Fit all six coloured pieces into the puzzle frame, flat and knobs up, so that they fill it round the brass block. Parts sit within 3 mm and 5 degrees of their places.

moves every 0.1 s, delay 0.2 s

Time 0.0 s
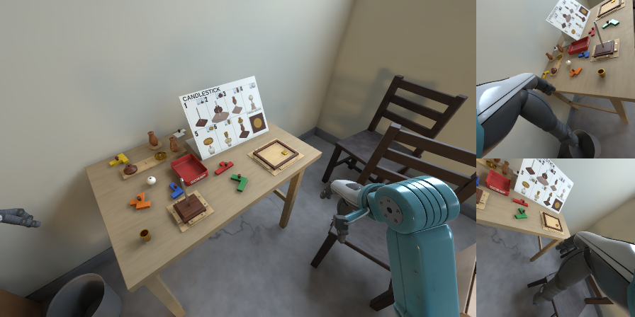C542 R560609314500600500502500600096t515488623i521606624m504606625e580613245 L383607292500600500498500400096t515512623i521394624m504394625e394598210 E501542

hold
R498497503 L496498498500499500500
R494491508500499500500 L489495495500498500500
R490486512500497500500e500492523 L480493491500495500500
R489484514500496500500e506488527 L474491488500491500500
R491486513500497500500e506489524 L474489487500490500500
R493489509500498500500e500492517 L476489488500490500500
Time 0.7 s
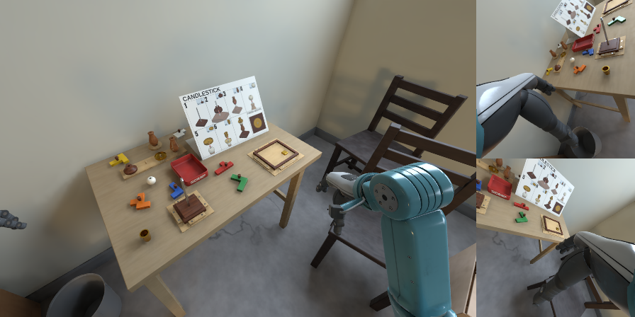C542 R557604317500600500499500600096t515488623i521606624m504606625e579611250 L377605290500600500504500400096t515512623i521394624m504394625e393597210 E501542

R495494505 L481492491500493500500
R498497502 L486495494500496500500
L492497496
hold
hold
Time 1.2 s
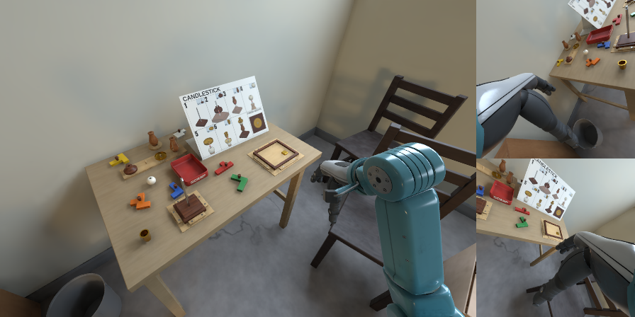C542 R555600321500600500497500600096t515488623i521606624m504606625e580608258 L367601285501600501517501401096t515512623i521394624m504394625e392595209 E501542

hold
B503502496
B512506485
B523511470
L499501503499500500500 B534515456
B543519445
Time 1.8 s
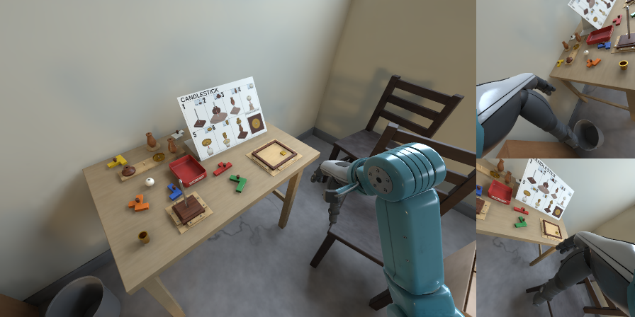C542 R555600321500600500497500600096t515488623i521606624m504606625e580608259 L366600285500600501517501401096t515512623i521394624m504394625e391595209 E501542

B550522437
B553523432
B554523431
B553523433
B549521437
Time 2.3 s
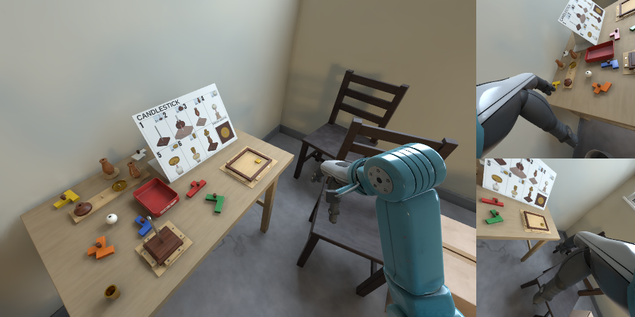C542 R555600321500600500497500600096t515488623i521606624m504606625e580608259 L367600284500600500517500401096t515512623i521394624m504394625e390595215 E501542

B542518445
B534515456
B523511470
B512506484
hold
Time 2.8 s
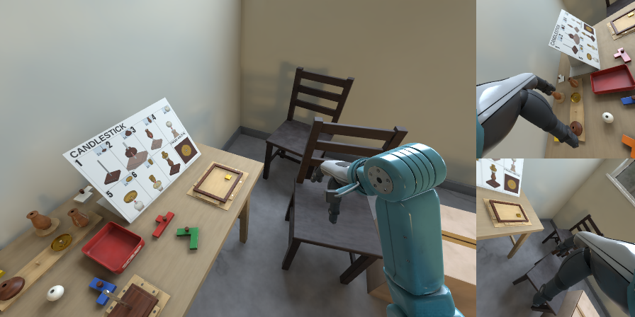C542 R555600321500600500497500600096t515488623i521606624m504606625e580608258 L367600284500600499517499401096t515512623i521394624m504394625e391595208 E501542

hold
hold
hold
hold
hold
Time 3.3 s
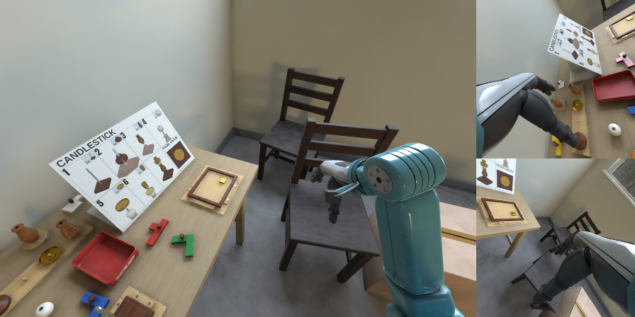C542 R555600321500600500497500600096t515488623i521606624m504606625e580608258 L366600284500600500517500401096t515512623i521394624m504394625e391595209 E501542

L500500500
hold
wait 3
R500504500e500504500 L500504500e500503499
R500511500e501511501 L500511500e500508499
R500518501e501518503 L500518500e500515499
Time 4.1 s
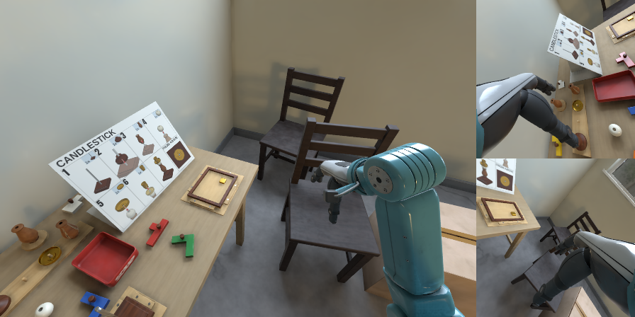C542 R555600321500600500497500600096t515488623i521606624m504606625e580608258 L366600285500600500517500401096t515512623i521394624m504394625e391595209 E501542

R500523501e501523502 L500523501e501519499
R500527500e504524499 L500527501e503521498
R500527500499500500500e508522500 L500526500500500500500e503521499
R500523500e510519503 L500522500e501520500
R500520501e511518505 L500520500e501519501
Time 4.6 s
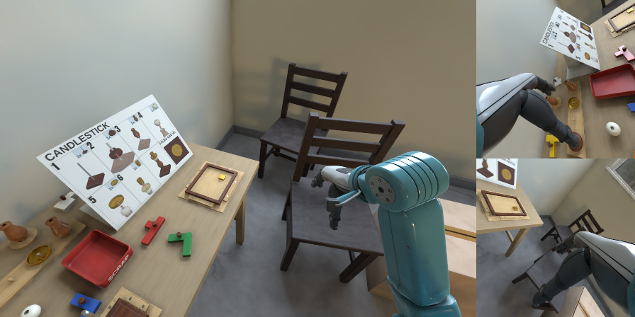C542 R555603318500600500496500600096t515488623i521606624m504606625e581607254 L366602281500600500517500401096t515512623i521394624m504394625e392593204 E501542

R500520500e512518505 L500520500e501519500
R500521500e513518504 L500521500e501519500
R500520500e512517505 L500520500e501519501
R500518500e511517506 L500519500e501518501
R500518500e511517506 L500519500e501518500
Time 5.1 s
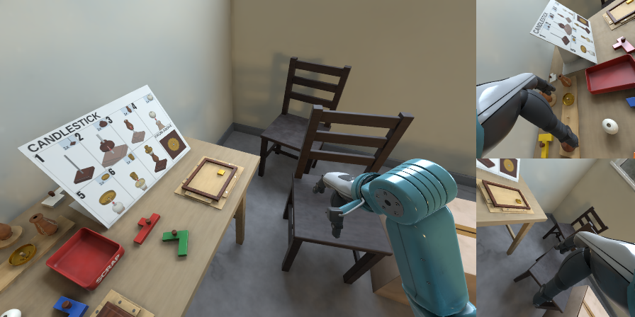C542 R554603313500600499497501600096t515488623i521606624m504606625e587606252 L366602277500600500517500401096t515512623i521394624m504394625e393592199 E501542

R500519500e512516506 L500519500e501518500
R500516500501500500500e510516508 L500516499e500517500
R500509499e506513509 L500510499e499512500
Re503505506 Le499504499
hold
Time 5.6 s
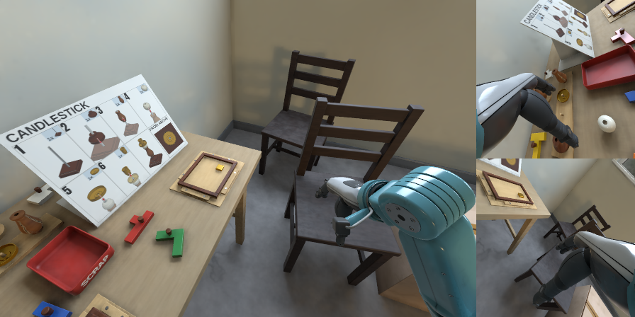C542 R554601308500600500496500600096t515488623i521606624m504606625e593604251 L366600272500600500517500401096t515512623i521394624m504394625e393591194 E501542

hold
L500501500
hold
E504500
E524500
E555500
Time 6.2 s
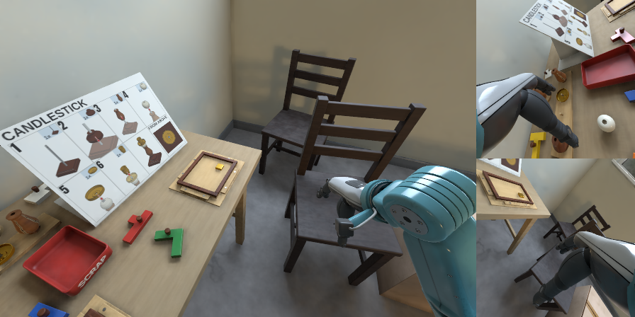C542 R554600308500600500497500600096t515488623i521606624m504606625e594604252 L366600271500600500517500401096t515512623i521394624m504394625e393591194 E501542

E583500
E595500
E586500
E557500
hold
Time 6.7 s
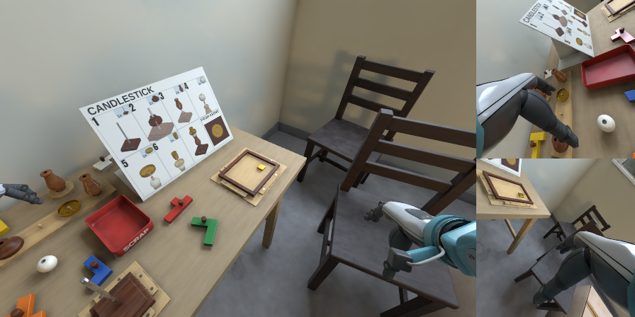C542 R577600288500600500527500596096t515488623i521606624m504606625e597604223 L386600310500600500486500401096t515512623i521394624m504394625e388591228 E518542

hold
hold
hold
hold
hold
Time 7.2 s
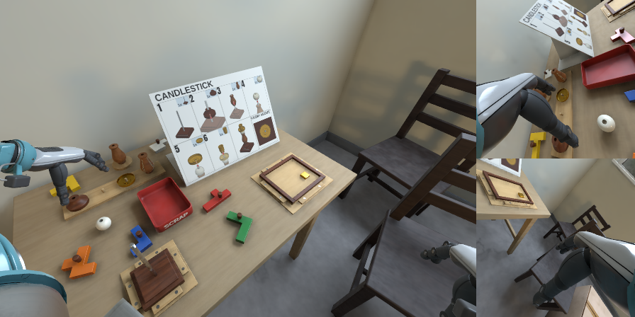C542 R588600272500600500545500589096t515488623i521606624m504606625e595604204 L405600331500600500467500406096t515512623i521394624m504394625e391591251 E530542

hold
Li499500500m500505500
Li497500500m500529496
Li495500500m501554477
Li495500500m502554460
Lm502534454
Lm501512469
hold
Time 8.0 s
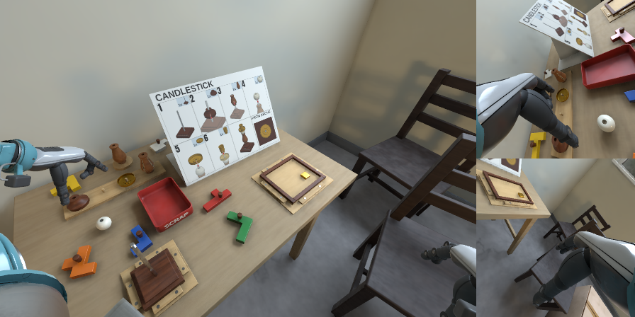C542 R588600272500600500545500589096t515488623i521606624m504606625e595604204 L405600331500600500467500406074t515512623i516395624m505451597e391591251 E530542

hold
hold
L491502504t500498501i500507502
L481504509500499500500t500493502i500510502
L470506514500497500500t500489501
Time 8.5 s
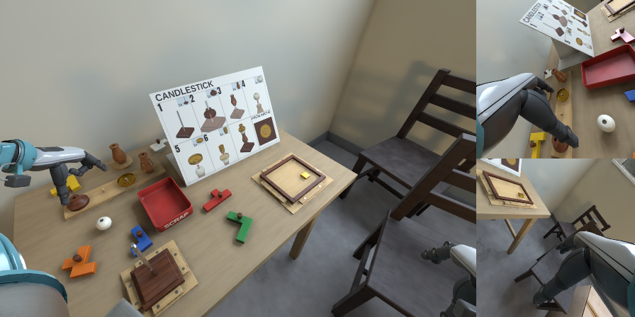C542 R588600272500600500545500589096t515488623i521606624m504606625e595604204 L405600331500600500467500406072t515512623i515395624m506456575e391591251 E530542

L462507517500496500500t500488501i500508500
L454508520501494500500t500490500i500510500
L449510523501493501500t500491500i500511500
L448510523500492501500t500490500i500511500
L451510522500493501500t500490500i500511500
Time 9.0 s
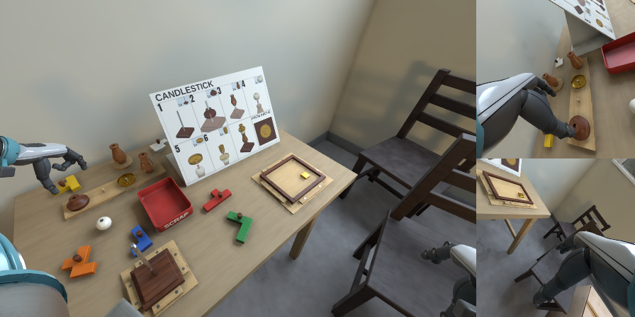C542 R588600272500600500545500589096t515488623i521606624m504606625e595604204 L388603339501600500473500404051t515499625i515409626m506456575e389588255 E530542

L460512518501495501500t500490500i500511500
L470515513501496501500t500491500i500512500
L482516508t500491500i500508500
L493514504t500491500i500506500
L498508501t500498500
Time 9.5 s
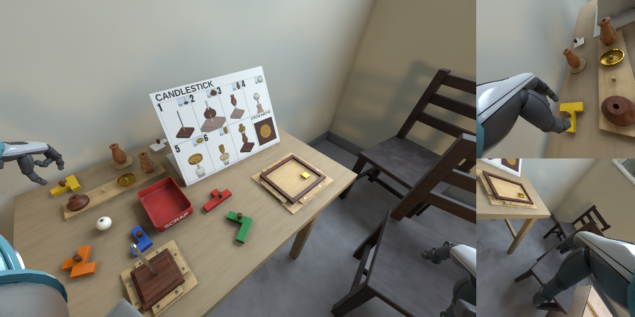C542 R588600272500600500545500589096t515488623i521606624m504606625e595604204 L364611350501600500484500401027t515484625i516427626m506456575e386582265 E530542

Lt501493498i501512497m500500498
Lt500498500i499502500m500500499
Lt500494499i500505499
Lt501486497i501511497m500500498
Lt499500500i500498500m500500501
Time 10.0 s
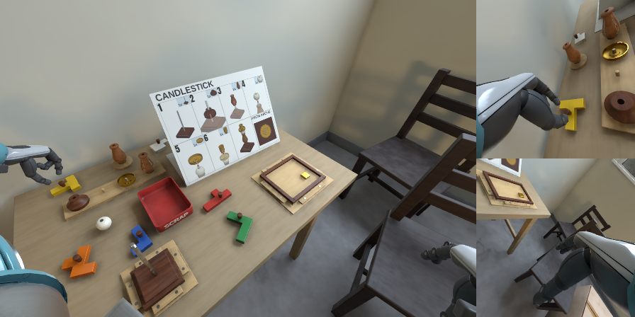C542 R588600272500600500545500589096t515488623i521606624m504606625e595604204 L363613350500600500484500401014t515476624i516436625m506456573e387583266 E530542

Lt500501501
hold
hold
L500507501
L500513503
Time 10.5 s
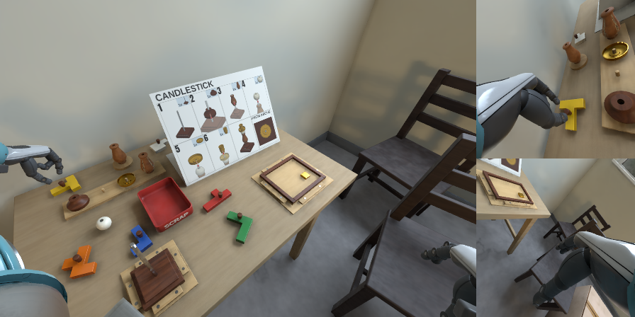C542 R588600272500600500545500589096t515488623i521606624m504606625e595604204 L363613350500600500484500401013t515473625i516434625m506456574e387583266 E530542

L500515502
L500514501t500499500i500501500
L500513500
L501510500t500496500
L500506500t500494500i500503501
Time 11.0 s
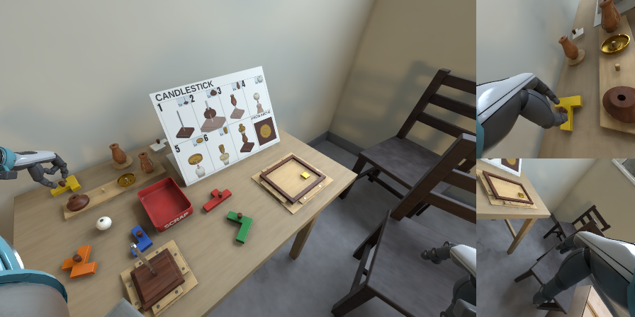C542 R588600272500600500545500589096t515488623i521606624m504606625e595604204 L363620351500600500484500401013t515473625i516434625m506456574e388584266 E530542

hold
Lt500495500i500504500
Lt500495500i500507500
Lt500495500i500507500
L500501500t500495500i501506500
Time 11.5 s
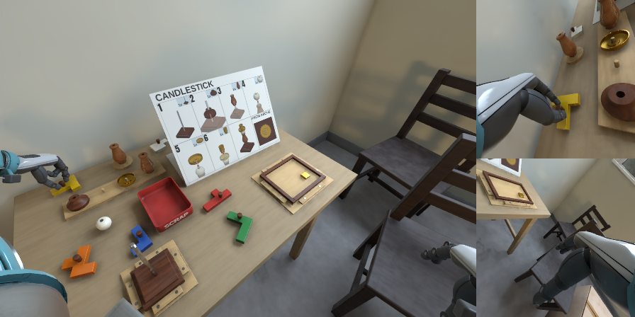C542 R588600272500600500545500589096t515488623i521606624m504606625e595604204 L363622351500600500484500401004t515467625i516438626m506456574e388585266 E530542

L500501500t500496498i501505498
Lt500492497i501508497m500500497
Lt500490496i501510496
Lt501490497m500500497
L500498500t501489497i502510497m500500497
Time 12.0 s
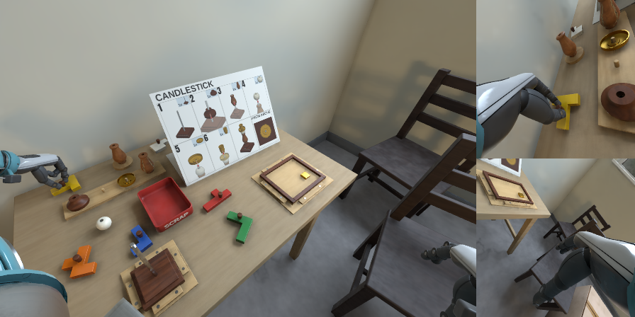C542 R588600272500600500545500589096t515488623i521606624m504606625e595604204 L363622351500600500484500401001t515465625i516441626m506456574e388585266 E530542

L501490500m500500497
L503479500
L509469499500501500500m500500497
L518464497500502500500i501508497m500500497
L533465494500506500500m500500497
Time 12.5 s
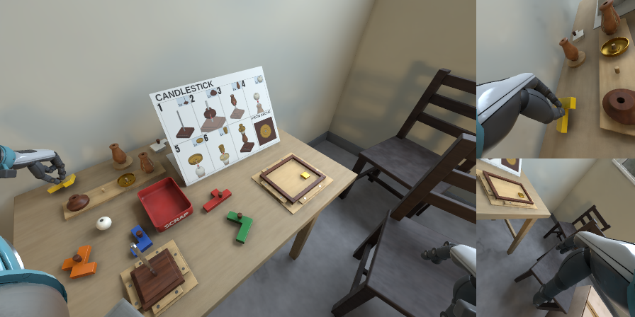C542 R588600272500600500545500589096t515488623i521606624m504606625e595604204 L363618351500600500484500401000t515462624i517444625m506456569e388584266 E530542

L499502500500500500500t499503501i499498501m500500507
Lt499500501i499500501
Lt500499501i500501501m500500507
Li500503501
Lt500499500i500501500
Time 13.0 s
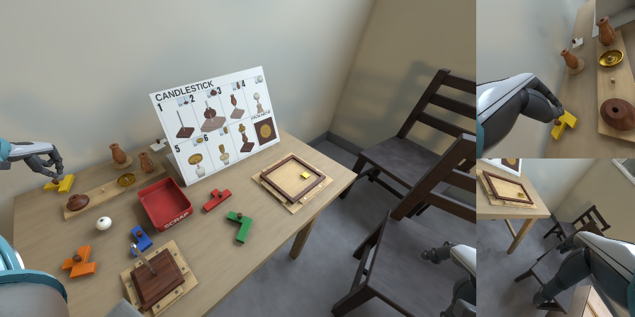C542 R588600272500600500545500589096t515488623i521606624m504606625e595604204 L367611351500600500482500402000t515460624i516446625m506456573e387583265 E530542

Lt501495498i501505498m500500499
Lt501498499i501502499
Lt500506500i499494500
Lt500513500i499487500m500500501
Lt500514500i498487500
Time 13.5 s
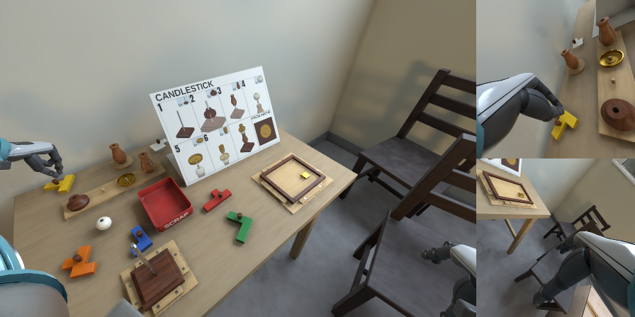C542 R588600272500600500545500589096t515488623i521606624m504606625e595604204 L367611351500600501482501402000t515459624i517447625m506456573e387583265 E530542

Li499490500
hold
hold
hold
hold
hold
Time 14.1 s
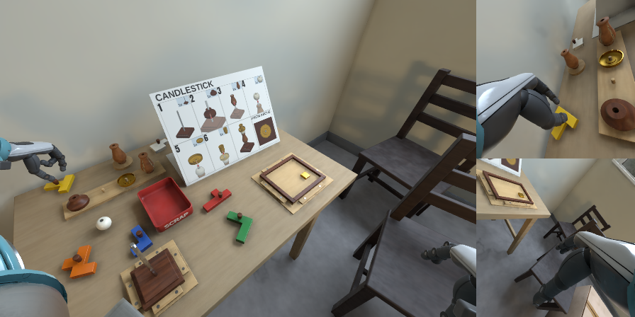C542 R588600272500600500545500589096t515488623i521606624m504606625e595604204 L366611351500600501483501402014t515473624i515433625m506456574e387583265 E530542

hold
L497498501500494500500
L494497501500487499500
L493497501500481498500
L494497501500476498500
L495497501500470498500
L494497501501466497500
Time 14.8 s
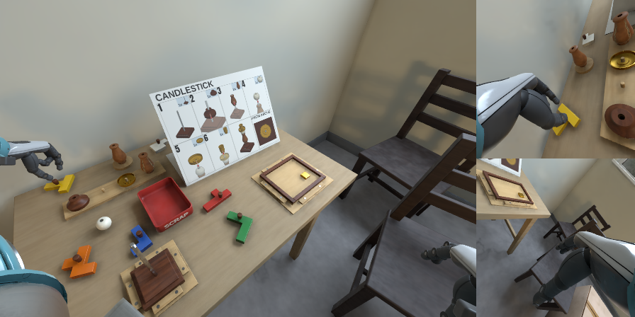C542 R588600272500600500545500589096t515488623i521606624m504606625e595604204 L365610351501600501500501400014t515473624i515433625m506456574e387584264 E530542

L494498500501464497500
L494498500501464498500
L494497501502464498500
L493497501502464498500
L494497501502464498500
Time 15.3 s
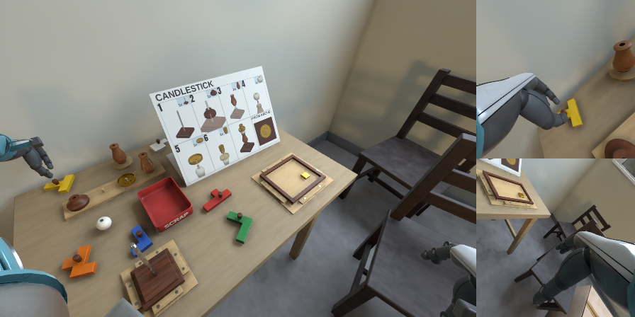C542 R588600272500600500545500589096t515488623i521606624m504606625e595604204 L362608351505600503553500415014t515473624i515433625m506456574e390588265 E530542

L494497501502464499500
L494498501503465499500
L495498500503467499500
L495498500502472500500e503494518
L495499501501478500500
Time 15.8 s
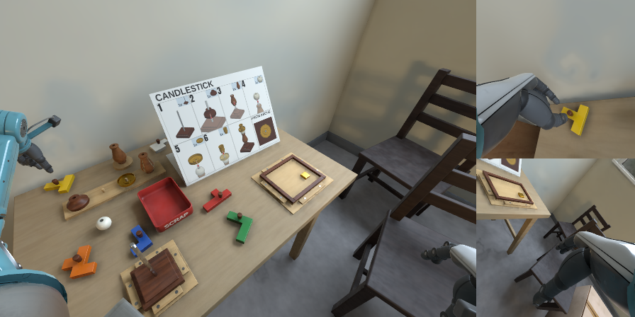C542 R588600272500600500545500589096t515488623i521606624m504606625e595604204 L358607352503599512596500473014t515473624i515433625m506456574e394589274 E530542

L495502501501485500500
L496504501501491500500
L498503500500496500500
hold
hold
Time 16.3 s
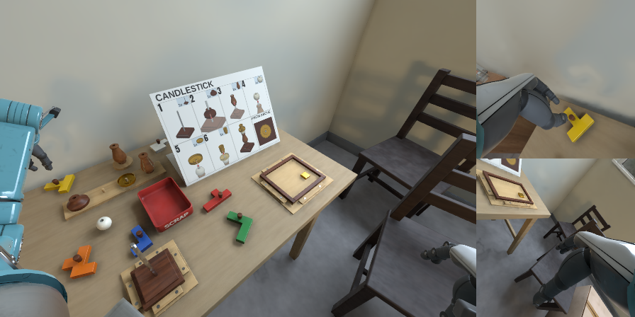C542 R588600272500600500545500589096t515488623i521606624m504606625e595604204 L355607353499599515600500510014t515473624i515433625m506456574e396587281 E530542

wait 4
L501511501
L502522502
L502527502
L501526502t500499500i500501500
L500522501t500497499i500504499m500500499
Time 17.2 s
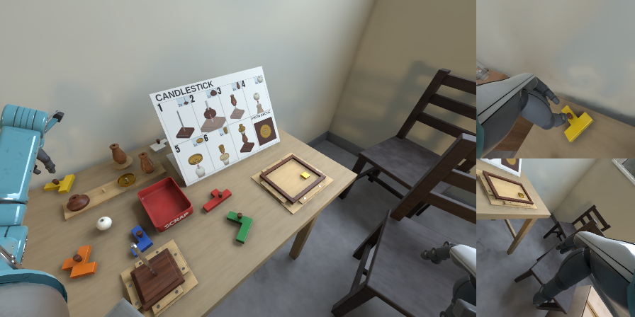C542 R588600272500600500545500589096t515488623i521606624m504606625e595604204 L355612353499599515599500510014t515473624i515433625m506456574e397589281 E530542

L500516500t500499500i500502500m500501500
L500510500t500497500i500504500
Lt500498501
Li500504500
L500500500t499497500i500504500m500499500
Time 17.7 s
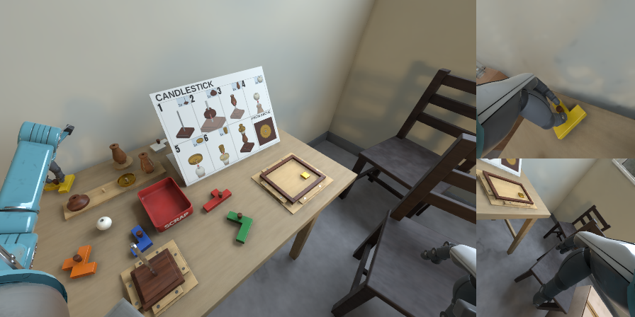C542 R588600272500600500545500589096t515488623i521606624m504606625e595604204 L356622354499599515599500510011t515472624i515435625m506457574e400592280 E530542

Lt500496500i501504500
Lt500495500i501505500
Lt500496500i500505500
Lt500499500i500501500
Lt500496498i500504498m500500499
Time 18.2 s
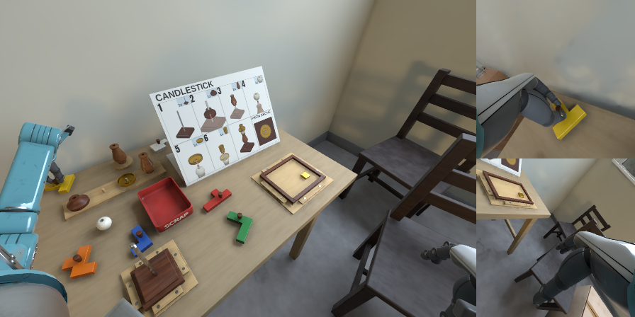C542 R588600272500600500545500589096t515488623i521606624m504606625e595604204 L356622354499599515599500510004t515468624i516440625m506456574e400593280 E530542

Lt501492497i502508497m500500497
Lt501493498i501506498m500500498
L500500501t500498500i500501500m500501500
Lt500502501i499499501m500500502
Lt500502501i500498501
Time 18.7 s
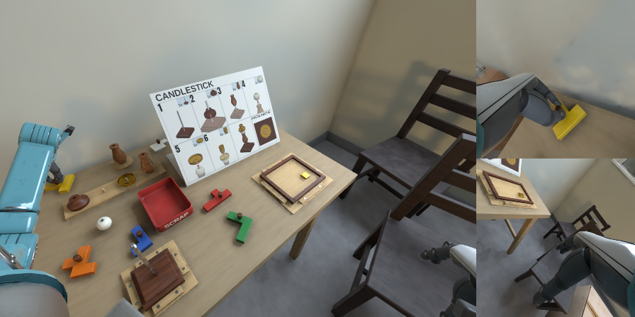C542 R588600272500600500545500589096t515488623i521606624m504606625e595604204 L356622354499599515599500510002t515466624i516442625m506456573e400592280 E530542

L500500499t500498499i500502499
Lt500492498i501508498m500500499
Lt501488497i502512496m500500497
hold
Lm500500497
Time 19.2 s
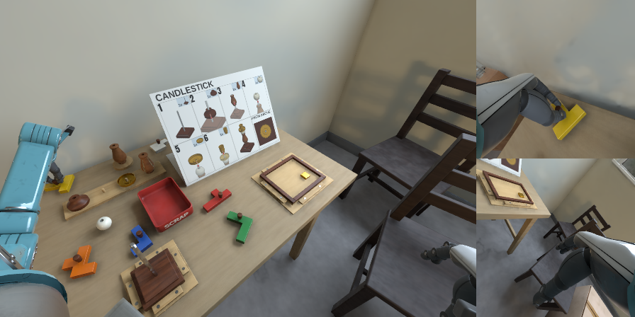C542 R588600272500600500545500589096t515488623i521606624m504606625e595604204 L356622354499599515599500510002t515466624i516442626m506456574e400592280 E530542

Lm500500497
Lt501493498i501506498m500500497
Lt501495499i500504499m500500497
Lm500500497
Lt501496499i500503499m500500499
Lt500499500i500502500m500500501
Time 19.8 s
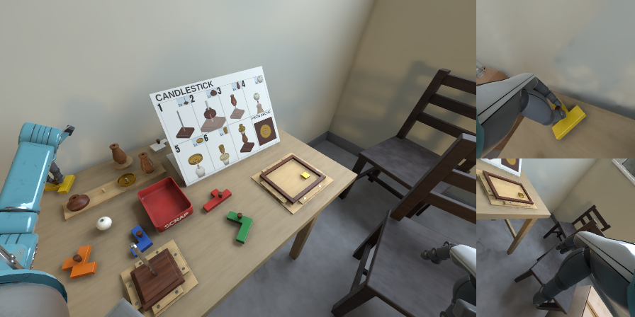C542 R588600272500600500545500589096t515488623i521606624m504606625e595604204 L356622354499599515599500510002t515466625i517443626m506456569e400593280 E530542

Lt500501500i501500500
Li501499500
Lt500502499i501498499
Lt500503500i500497500
Lt500506500i499494500m500500501
Lt500508500i499491500m500501503
Lt500506500m500501504
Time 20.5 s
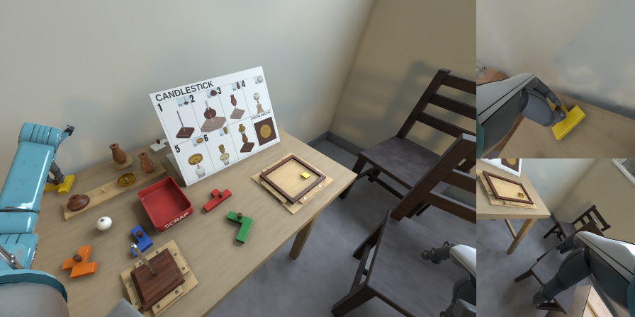C542 R588600272500600500545500589096t515488623i521606624m504606625e595604204 L356622354499599515599500510005t515468624i517440626m506456568e400592280 E530542

Lt500503500i499495500
Li499498500m500500502
Lm500500502
hold
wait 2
L500499500
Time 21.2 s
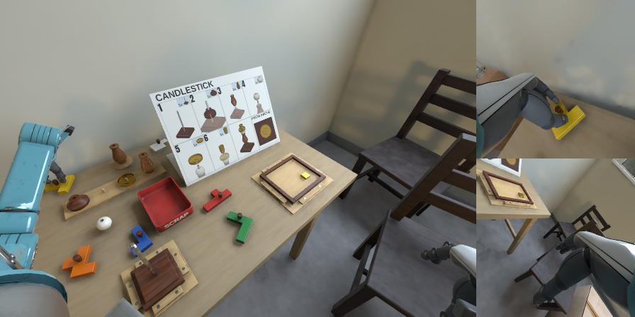C542 R588600272500600500545500589096t515488623i521606624m504606625e595604204 L356622354499599515599500510016t515476625i515431626m507457574e400593280 E530542

L500497500
L500489500
L500480500e493493502
L500474500e492490503
L500472500
L500476500
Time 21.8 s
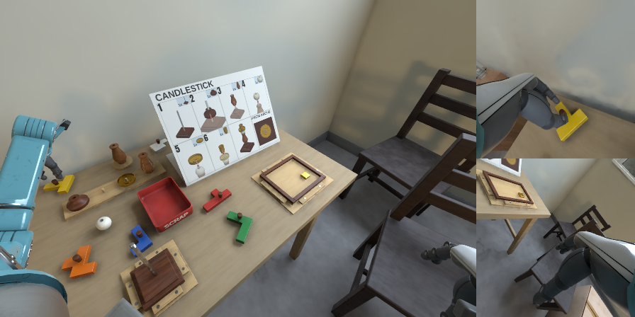C542 R588600272500600500545500589096t515488623i521606624m504606625e595604204 L356616353498599515599500510016t515476625i515431626m507457574e398591280 E530542

L500484500
L500492500
hold
hold
hold
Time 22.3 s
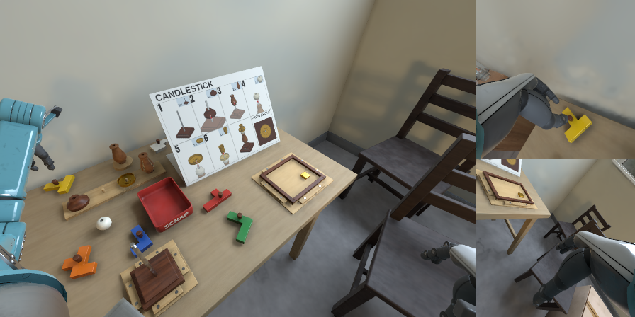C542 R588600272500600500545500589096t515488623i521606624m504606625e595604204 L356607353499599515599500510016t515476625i515431626m507457574e396587282 E530542

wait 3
L500511499t500498500i500502500
L501522498
L501527498
L500526499
L500523499t500495499i500505499
L500517499t500497500i500503500
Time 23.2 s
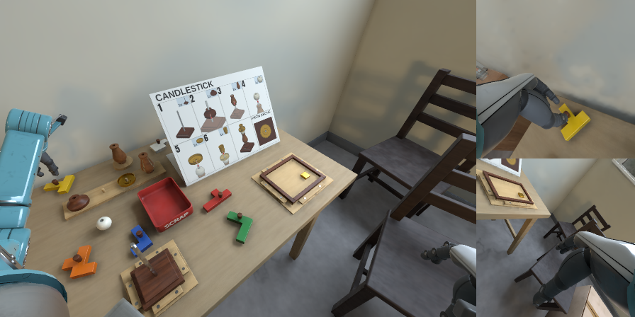C542 R588600272500600500545500589096t515488623i521606624m504606625e595604204 L356613353499599515599500510014t515474625i515432626m507457574e398590280 E530542

L500510500t500495500i500505500
Lt500496500i500504500
L500501500t500496500i500505500
Lt500496500i501505500
Lt500496500i501505500
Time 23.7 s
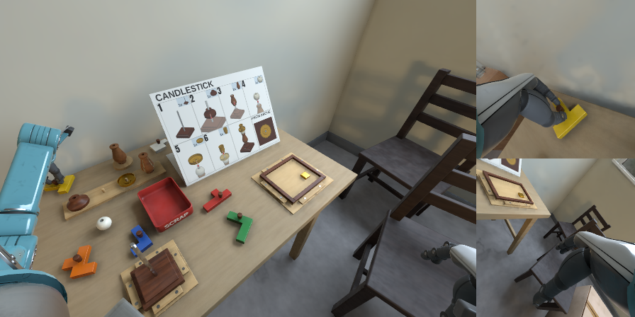C542 R588600272500600500545500589096t515488623i521606624m504606625e595604204 L356622353499599515599500510007t515469624i515437626m507457574e400593279 E530542

Lt499500500
Lt500497499i500504499
Lt501492497i501508497m500500497
Lt501490497i501508497
Lt501489497i501509497m500500497
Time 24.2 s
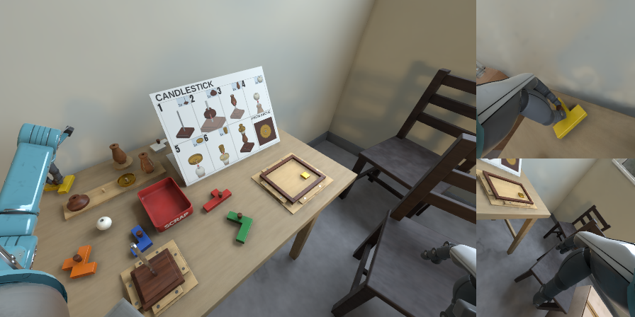C542 R588600272500600500545500589096t515488623i521606624m504606625e595604204 L356622353498599515599500510003t515467625i516441626m507457574e400593279 E530542

L500498500m500500497
L501490500m500500497
L503479500m500500497e494493501
L510469500500503500500
L519464500500507500500i502510497m500500497
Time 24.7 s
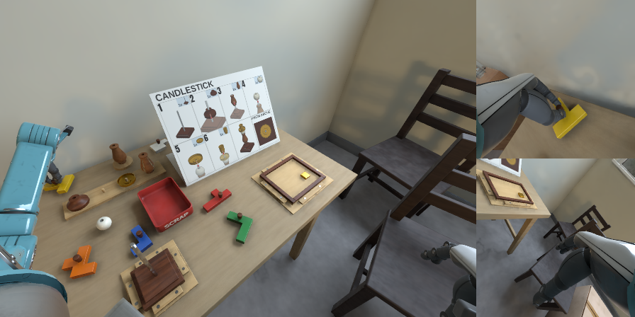C542 R588600272500600500545500589096t515488623i521606624m504606625e595604204 L356621353499599515599500510001t515465624i516442626m507457570e399593279 E530542

L534466501500514500500
L547470501500521500500
L554477500500528500500m500500497e499504491
L556484499499532499500e499504490
L559488498499534499500e501505492
